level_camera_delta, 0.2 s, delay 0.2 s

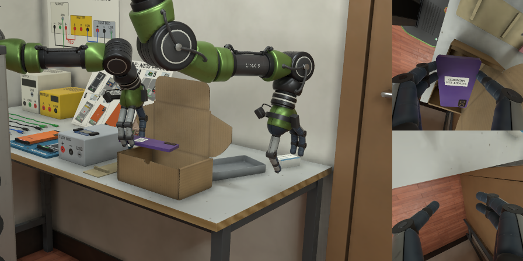R 241 380 1296, 22 94 26, 66 -34 67, 68, tips 0 -43 145, 12 42 146, -12 42 146. L -158 370 1422, 6 99 -8, 34 5 94, 66, tips 0 41 145, 12 -41 147, -12 -42 147. Base. Camera 494, 1 24 97, 100 -3 0

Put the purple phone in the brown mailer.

R500500500500500500501t500500500 L541511497502535492485t500472494i500524496m500523496 B500500500
